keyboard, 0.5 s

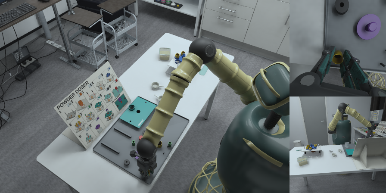R -1 1149 527, 0 100 0, 67 0 74, 26. Base. Camera 1185, -1 75 67, 100 1 0

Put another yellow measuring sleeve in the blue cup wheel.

> d3 r21 w7 e1 x10
